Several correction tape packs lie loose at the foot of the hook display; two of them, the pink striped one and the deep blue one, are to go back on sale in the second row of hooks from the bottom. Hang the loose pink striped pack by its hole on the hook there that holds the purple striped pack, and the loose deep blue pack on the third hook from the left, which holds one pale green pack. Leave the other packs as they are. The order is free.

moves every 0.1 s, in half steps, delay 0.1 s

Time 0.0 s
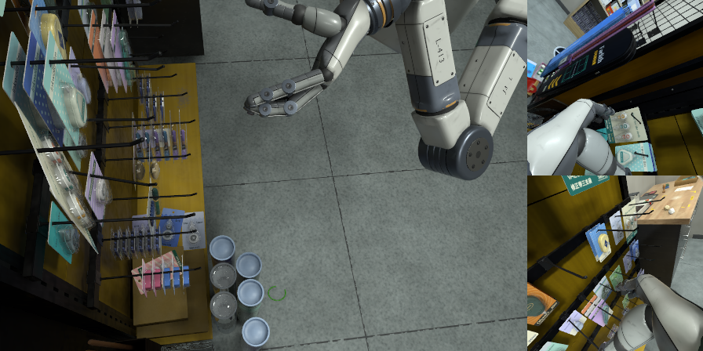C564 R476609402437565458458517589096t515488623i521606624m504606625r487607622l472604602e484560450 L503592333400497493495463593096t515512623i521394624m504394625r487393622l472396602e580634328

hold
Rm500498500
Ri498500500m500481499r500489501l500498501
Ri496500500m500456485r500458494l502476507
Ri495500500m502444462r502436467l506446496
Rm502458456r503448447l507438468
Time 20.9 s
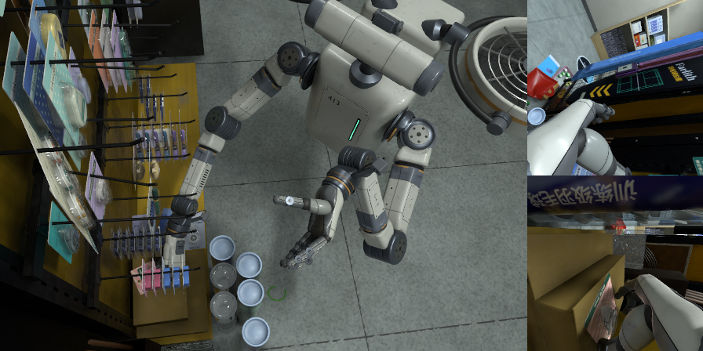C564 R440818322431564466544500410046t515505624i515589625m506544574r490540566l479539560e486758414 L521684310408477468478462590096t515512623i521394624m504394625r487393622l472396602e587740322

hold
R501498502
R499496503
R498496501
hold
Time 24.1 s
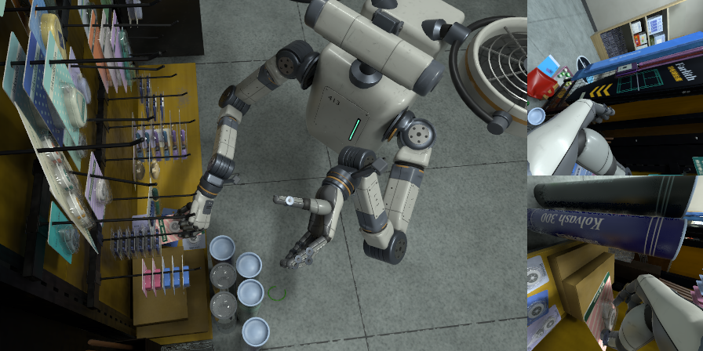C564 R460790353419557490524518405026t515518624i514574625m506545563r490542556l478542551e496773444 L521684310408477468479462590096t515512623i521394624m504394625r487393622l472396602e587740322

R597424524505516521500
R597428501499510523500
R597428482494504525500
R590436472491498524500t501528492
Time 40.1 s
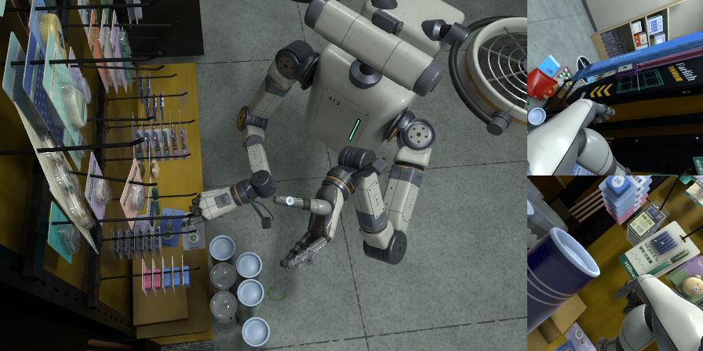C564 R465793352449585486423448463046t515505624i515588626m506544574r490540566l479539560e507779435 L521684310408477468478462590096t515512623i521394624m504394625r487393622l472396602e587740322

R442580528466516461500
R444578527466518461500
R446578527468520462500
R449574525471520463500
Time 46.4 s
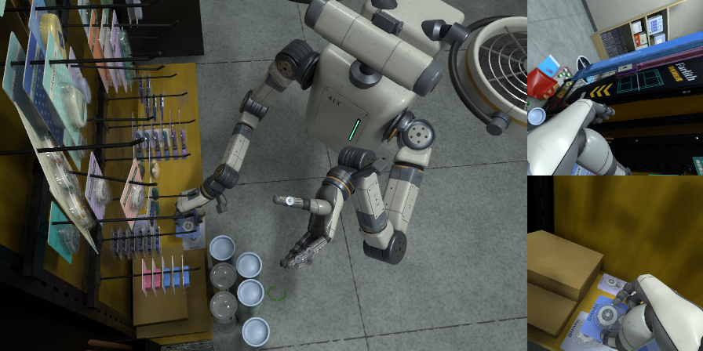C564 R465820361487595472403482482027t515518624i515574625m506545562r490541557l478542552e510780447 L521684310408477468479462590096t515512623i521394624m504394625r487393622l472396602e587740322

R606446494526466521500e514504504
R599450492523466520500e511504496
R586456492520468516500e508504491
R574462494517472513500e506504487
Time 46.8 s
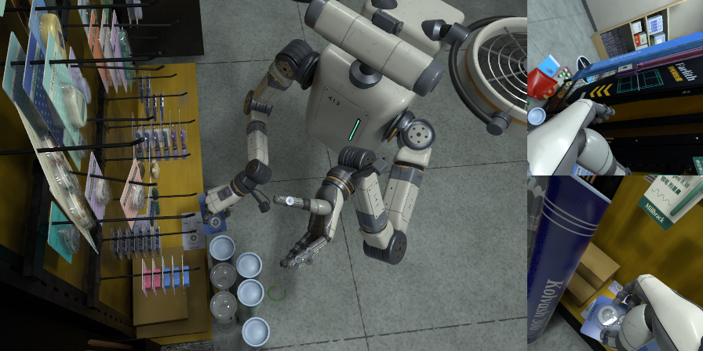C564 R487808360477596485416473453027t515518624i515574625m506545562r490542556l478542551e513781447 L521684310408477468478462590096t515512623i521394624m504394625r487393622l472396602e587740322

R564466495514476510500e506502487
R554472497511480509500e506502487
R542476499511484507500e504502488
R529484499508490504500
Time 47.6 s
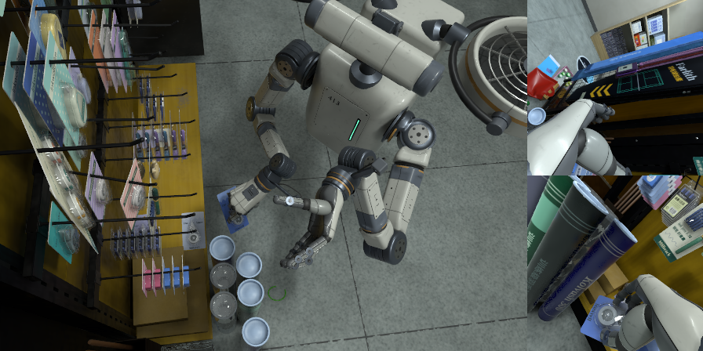C564 R499802360473596490426473439027t515518624i515574625m506545562r490542556l478542551e514782444 L521684310408477468478462590096t515512623i521394624m504394625r487393622l472396602e587740322

R500498500 L500498500
R500494500 L500494500
R500486500e500488500 L500488500e500488500
R500480500e498476501 L500480500e502480499
R500474500e498470501 L500474500e503474501
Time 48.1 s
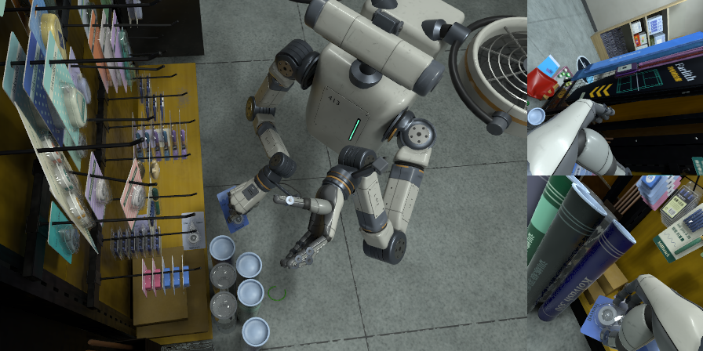C564 R499799360473596490426473439027t515518624i515574625m506545562r490542556l478542551e514780444 L521681310408477468478462590096t515512623i521394624m504394625r487393622l472396602e587737322

R500470500e500468500 L500470500e500468500
R500462500e500462500 L500462500e500462500
R500456500e500458500 L500456500e498456501
R500452500e501458497 L500452500e496452499
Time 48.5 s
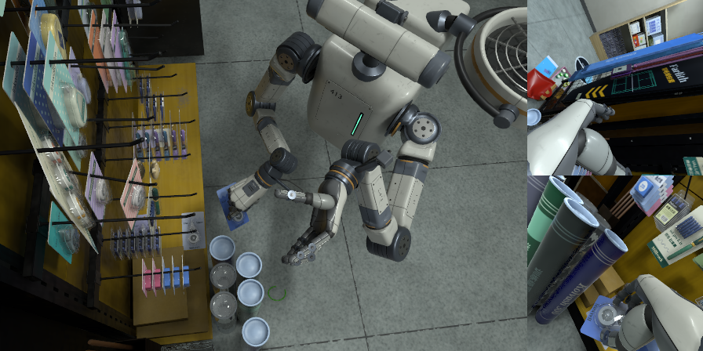C564 R499791360473596490426473439027t515518624i515574625m506545562r490542556l478542551e514772444 L521673310408477468478462590096t515512623i521394624m504394625r487393622l472396602e587729322

R500450500e501460496 L500450500e496452499
R500454500e499460498 L500454500e497456499
R500458500e499460498 L500458500e498458501
R500460500e500460500 L500460500e500460500
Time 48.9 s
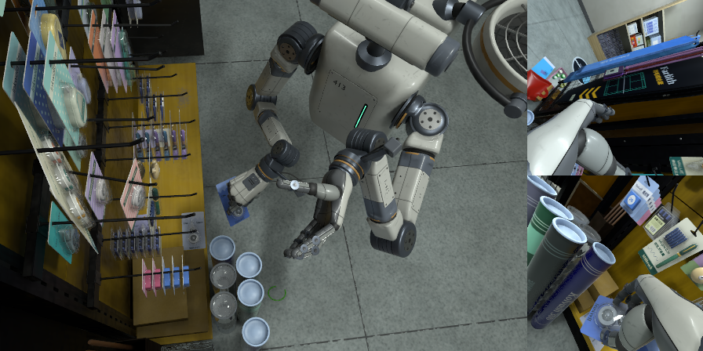C564 R499781360473596490426473439027t515518624i515574625m506545562r490542556l478542551e514763443 L521663310408477468478462590096t515512623i521394624m504394625r487393622l472396602e586719322

R500458500e500458500 L500458500e500458500
R500460500e500458500 L500460500e500460500
R500462500e501458502 L500462500e502460499
R500460500e500458500 L500460500e502460499
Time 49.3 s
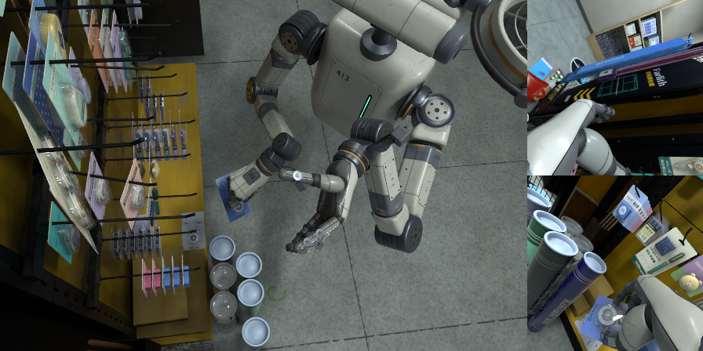C564 R499772360473596490426473439027t515518624i515574625m506545562r490542556l478542551e514754443 L521654310408477468478462590096t515512623i521394624m504394625r487393622l472396602e586710322

R500456500e500458500 L500456500e500458500
R500458500e500458500 L500458500e500460500
R500458500e500458500 L500458500e500458500
R500458500e500458500 L500458500e500458500
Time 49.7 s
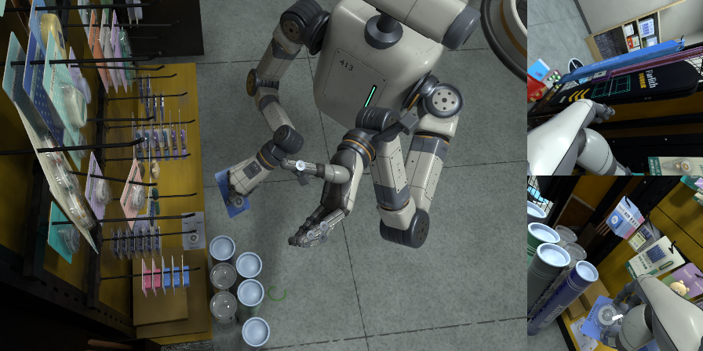C564 R499763360473596490426473439027t515518624i515574625m506545562r490542556l478542551e514745443 L521645310408477468479462590096t515512623i521394624m504394625r487393622l472396602e586701322

R500460500e500458500 L500460500e500460500
R500462500e501460502 L500462500e502462499
R500458500e500460500 L500458500e500458500
R500456500e500458500 L500456500e500458500
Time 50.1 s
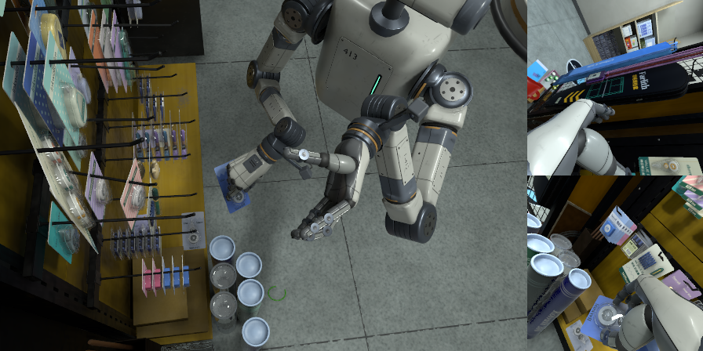C564 R499755360473596490426473439027t515518624i515574625m506545562r490542556l478542551e514736443 L521637310408477468478462590096t515512623i521394624m504394625r487393622l472396602e586692322

R500458500e500458500 L500458500e500458500
R500462500e500460500 L500462500e500460500
R500462500e500460500 L500462500e500462500
R500460500e500458500 L500460500e500460500
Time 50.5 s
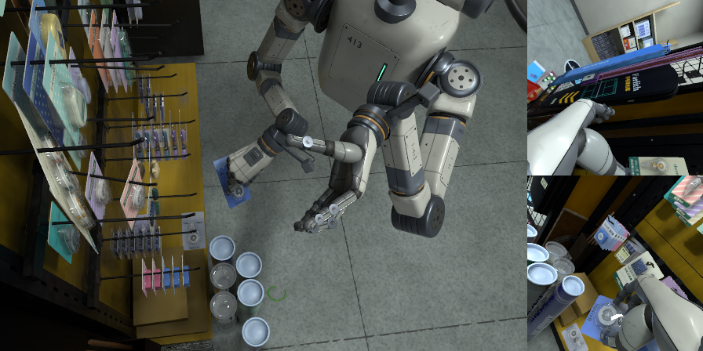C564 R499746360473596490426473439027t515518624i515574625m506545562r490542556l478542551e514727443 L521628310408477468478462590096t515512623i521394624m504394625r487393622l472396602e586683322

R500456500e500458500 L500458500e500458500
R500458500e500458500 L500458500e500458500
R500458500e500460500 L500458500e500458500
R500460500e500460500 L500458500e500458500
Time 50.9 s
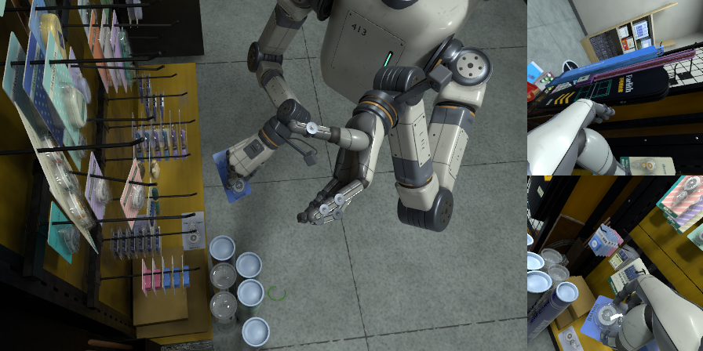C564 R498737360473596490426473439027t515518624i515574625m506545562r490542556l478542551e514718443 L521619310408477468478462590096t515512623i521394624m504394625r487393622l472396602e586674322

R500462500e500460500 L500462500e502462499
R500460500e500460500 L500460500e500460500
R500458500e500460500 L500460500e500460500
R500458500e500458500 L500458500e500458500
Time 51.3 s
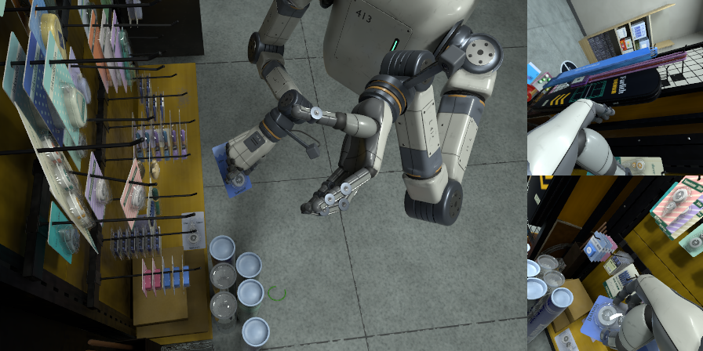C564 R498727360473596490426473439027t515518624i515574625m506545562r490542556l478542551e514709443 L521609310408477468478462590096t515512623i521394624m504394625r487393622l472396602e586666322

R500460500e500458500 L500460500e500460500
R500460500e500460500 L500460500e500460500
R500460500e500460500 L500460500e500460500
R500462500e500460500 L500462500e500462500
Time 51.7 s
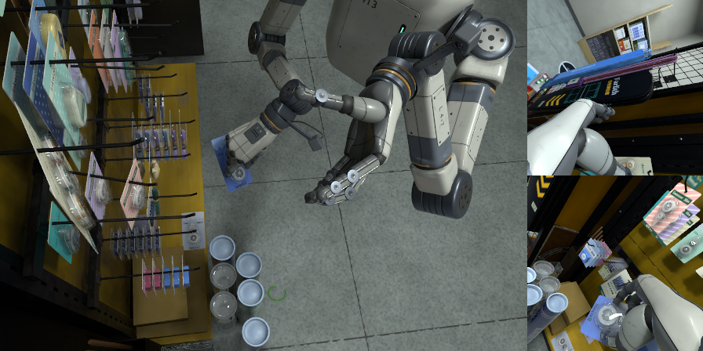C564 R498718360473596490426473439027t515518624i515574625m506545562r490542556l478542551e514700443 L521600310408477468478462590096t515512623i521394624m504394625r487393622l472396602e586657322

R500460500e500460500 L500460500e500460500
R500460500e500460500 L500460500e500460500
R500458500e500460500 L500460500e500460500
R500460500e500460500 L500460500e500460500
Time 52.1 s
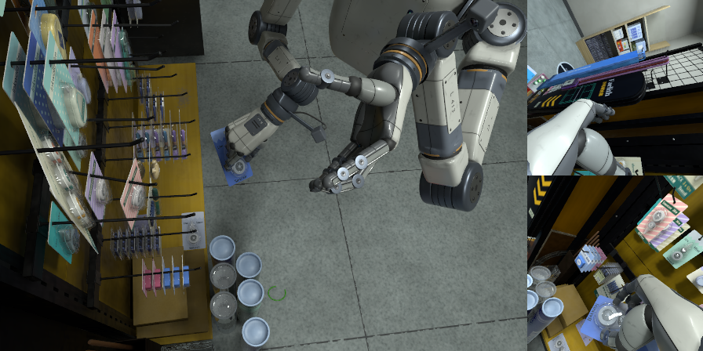C564 R498710360473596490426473439027t515518624i515574625m506545562r490542556l478542551e514692443 L521592310408477468478462590096t515512623i521394624m504394625r487393622l472396602e586648322

R500464500e501460502 L500464500e503462501
R500470500e501460504 L500470500e507468502
R500476500e501466504 L502476499e507474502
R500484500e501478502 L501484502e503484501
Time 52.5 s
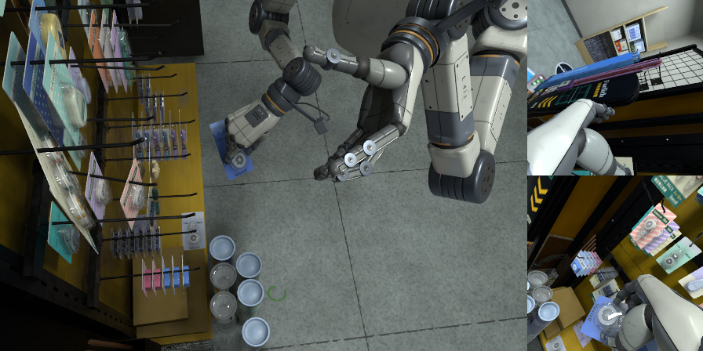C564 R499703360473596490426473439027t515518624i515574625m506545562r490542556l478542551e514683444 L521586310408477468478462590096t515512623i521394624m504394625r487393622l472396602e587641322

R500490500e500490500 L500490500e500490500
hold
hold
hold
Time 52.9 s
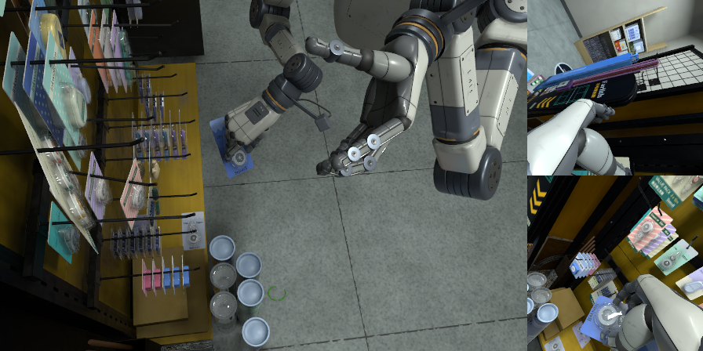C564 R499702360473596490426473439027t515518624i515574625m506545562r490542556l478542551e514682444 L521584310408477468478462590096t515512623i521394624m504394625r487393622l472396602e587640322

R497484497506492504500
R493470492512480511500
R490458489516472516500
R489450485519466519500
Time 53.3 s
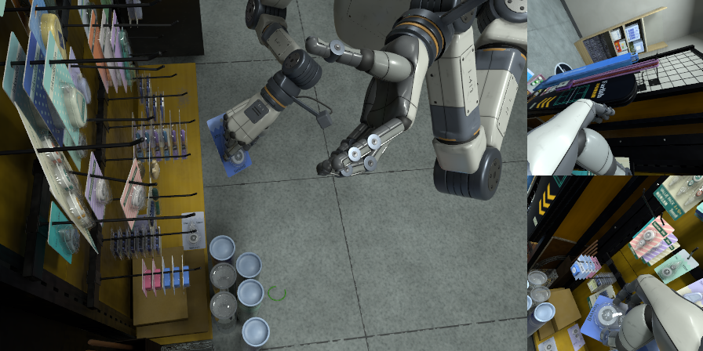C564 R497696358467594494436473428027t515518624i515574625m506545562r490542556l478542551e510681441 L521584310408477468478462590096t515512623i521394624m504394625r487393622l472396602e587640322

R488446483522462522500
R486442484525460523500
R486440484525458525500
R488444483525460525500
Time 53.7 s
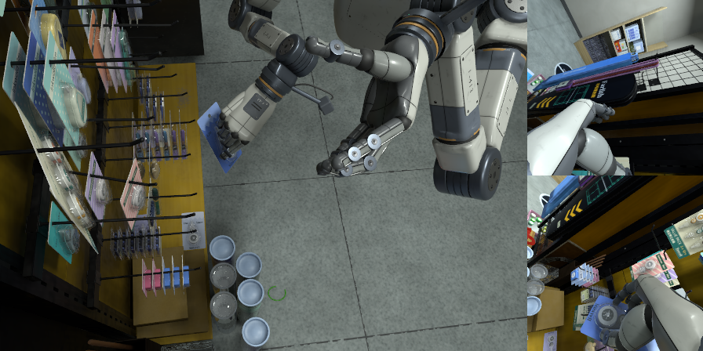C564 R493684355452588498464479409027t515518624i515574625m506545562r490542556l478542551e500676434 L521584310408477468478462590096t515512623i521394624m504394625r487393622l472396602e587640322

R490446482525462525500e453464461
R490448484525462523500
R487452487522466522500
R482456489518470521500
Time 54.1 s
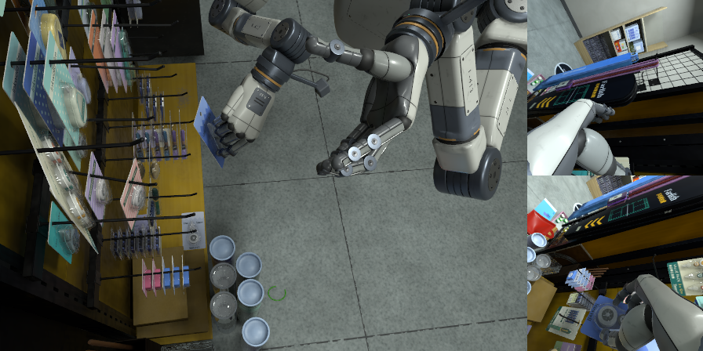C564 R490671351436577498496495400027t515518624i515574625m506545562r490542556l478542551e491668426 L521584310408477468478462590096t515512623i521394624m504394625r487393622l472396602e587640322

R466468493513478514500
R451482493507486508500
R450492496
R459496497501498502500
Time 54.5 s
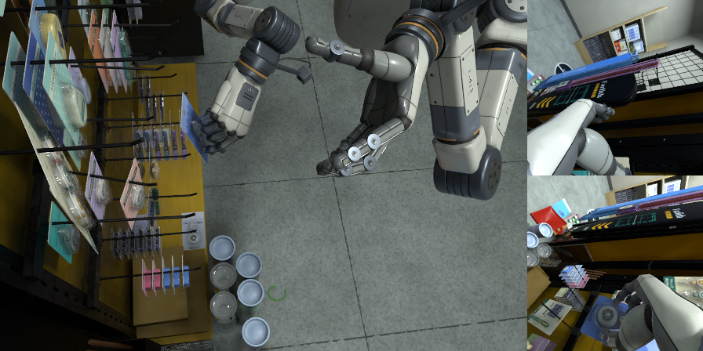C564 R481668350432573496505500400027t515518624i515574625m506545562r490542556l478542551e485663428 L521584310408477468478462590096t515512623i521394624m504394625r487393622l472396602e587640322

R476498498
hold
hold
hold
R488496496
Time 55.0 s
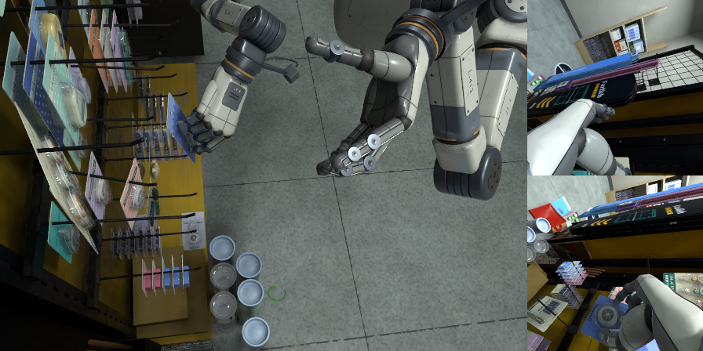C564 R478667350432573496505500400027t515518624i515574625m506545562r490542556l478542551e484662429 L521584310408477468478462590096t515512623i521394624m504394625r487393622l472396602e587640322

R475492489
R476496491
R482504496
R487508498
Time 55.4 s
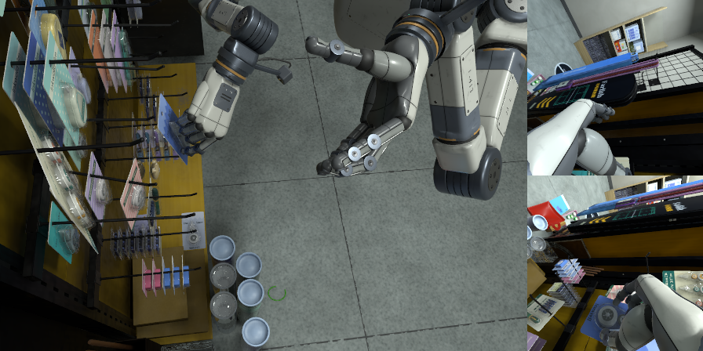C564 R473667348432573496505500400027t515518624i515574625m506545562r490542556l478542551e483661429 L521584310408477468478462590096t515512623i521394624m504394625r487393622l472396602e587640322

R491506499
R492506501
R492506501
R489506499
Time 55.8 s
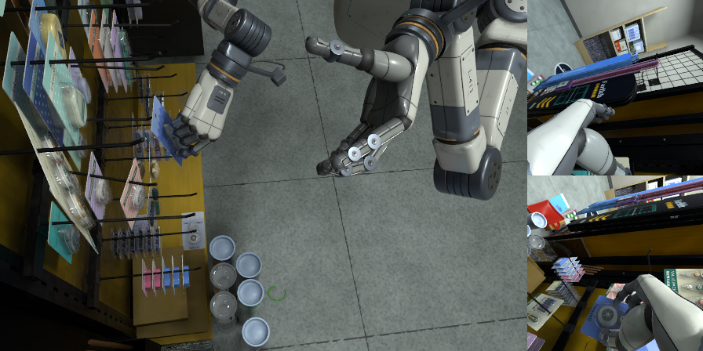C564 R472668348432573496505500400027t515518624i515574625m506545562r490542556l478542551e483661431 L521584310408477468478462590096t515512623i521394624m504394625r487393622l472396602e587640322

R489506499
R489508499
R489508499
R487506498501500502500
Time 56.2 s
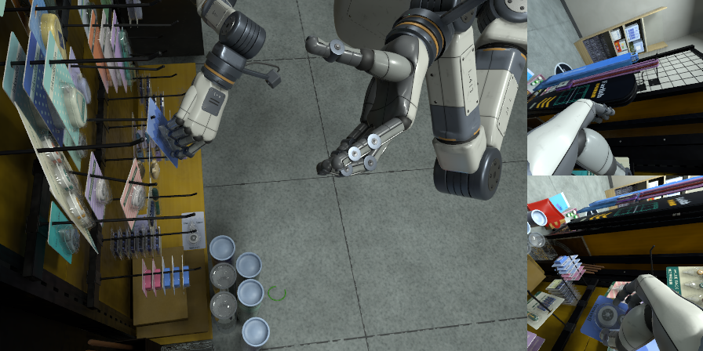C564 R469670348432573496505500400027t515518624i515574625m506545562r490542556l478542551e482661432 L521584310408477468478462590096t515512623i521394624m504394625r487393622l472396602e587640322

R483506499500500506500
R474508498501500515500
R466512499501502523500
R462510500501502529500
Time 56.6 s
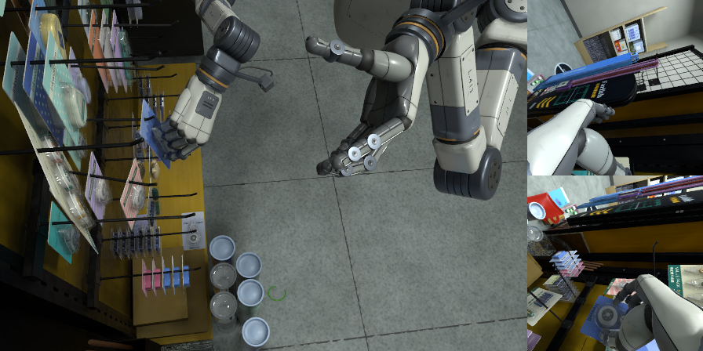C564 R463671348425566497505501400027t515518624i515574625m506545562r490542556l478542551e482661434 L521584310408477468478462590096t515512623i521394624m504394625r487393622l472396602e587640322

R460510501503502533500
R460508499503502533500
R461508498502500531500
R475504500502500518500
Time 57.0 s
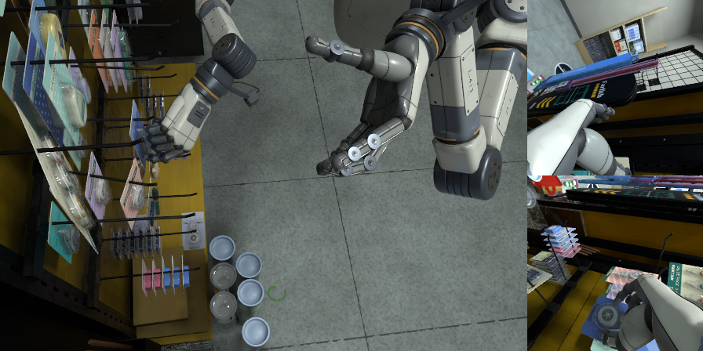C564 R455672348413549499503504400027t515518624i515574625m506545562r490542556l478542551e482661436 L521584310408477468478462590096t515512623i521394624m504394625r487393622l472396602e587640322

hold
hold
hold
R500500500t501516497i501485497
Rt500499500i500499500
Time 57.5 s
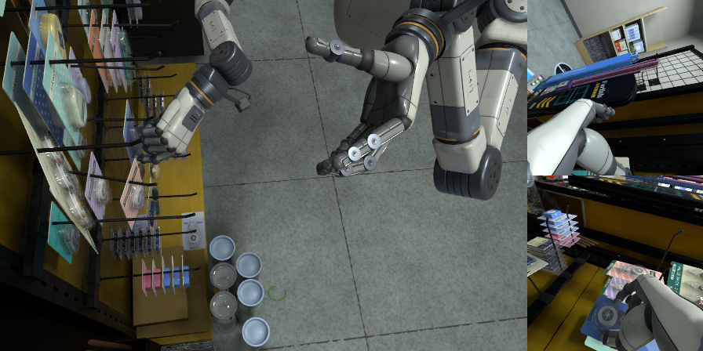C564 R453672348410544499503505400027t515518624i515574625m506545562r490542556l478542551e482661436 L521584310408477468478462590096t515512623i521394624m504394625r487393622l472396602e587640322

Rt500498500i500502500
Rt500496500i501504500
R500500500501500502500t500491500i501510500m500499503r500499502l500499501
Rt500487500i501514500m500499507r500497503l501498505
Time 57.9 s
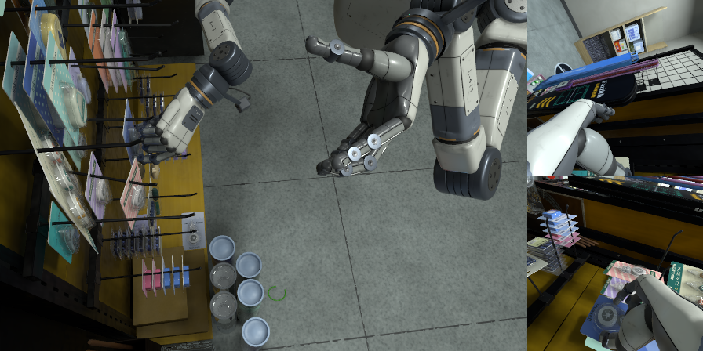C564 R453672348410544499503505400032t515514624i515578625m506545562r490542556l478542551e482661436 L521584310408477468478462590096t515512623i521394624m504394625r487393622l472396602e587640322

R500500500500500500500t500491500i500510500m500498507r500499506l500499503
Rt500497500i500504500m500499507l501498505
Rm500500505r500500503l500499504
Rm500501504r500500502
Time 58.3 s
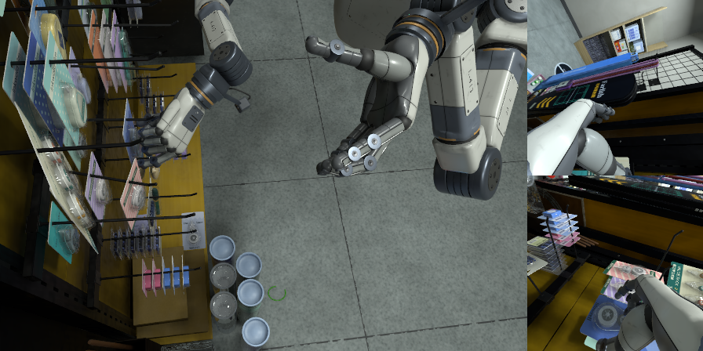C564 R453672348410544499503505400046t515505625i515589626m506543572r490540562l479539557e482661436 L521584310408477468478462590096t515512623i521394624m504394625r487393622l472396602e587640322

R507500502r500500502
R520502502r500500502l501500501
R539502502r500500502l501500501
R556502502r500500502
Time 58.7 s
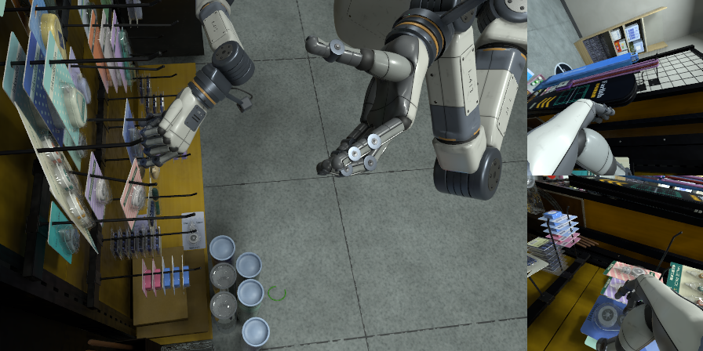C564 R457673348410544499503505400046t515505625i515589626m506544574r490540564l479539559e483662436 L521584310408477468478462590096t515512623i521394624m504394625r487393622l472396602e587640322

R567502505
R571502505
R569502504
R563502504
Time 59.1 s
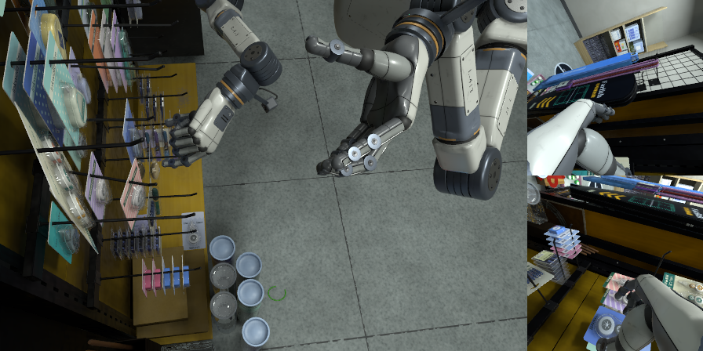C564 R472673349410544499503505400046t515505625i515589626m506544574r490540566l479539559e488667432 L521584310408477468478462590096t515512623i521394624m504394625r487393622l472396602e587640322

R543500502500502500500
R518500502
R504500501
hold
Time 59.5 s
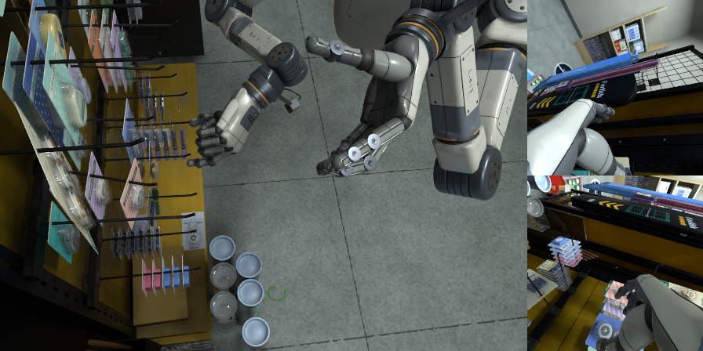C564 R478673350410544500502504400046t515505625i515589626m506544574r490540566l479539559e491669430 L521584310408477468478462590096t515512623i521394624m504394625r487393622l472396602e587640322

hold
hold
hold
hold
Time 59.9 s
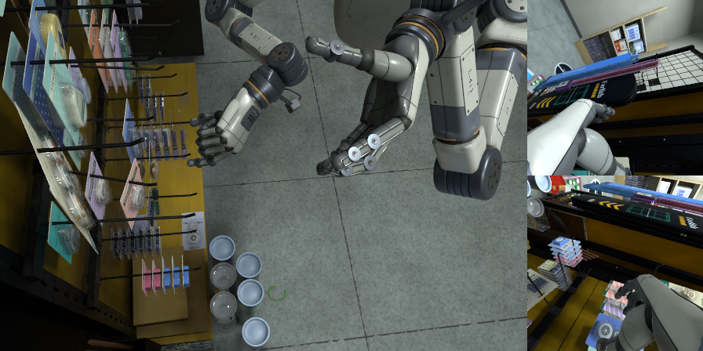C564 R478673350410544500502505400046t515505625i515589626m506544574r490540566l479539559e491669430 L521584310408477468478462590096t515512623i521394624m504394625r487393622l472396602e587640322

hold
hold
hold
hold
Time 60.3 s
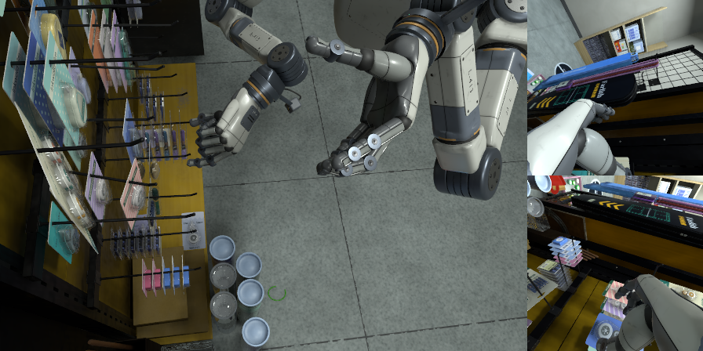C564 R478673350410544500502504400046t515505625i515589626m506544574r490540566l479539559e491669430 L521584310408477468478462590096t515512623i521394624m504394625r487393622l472396602e587640322

done
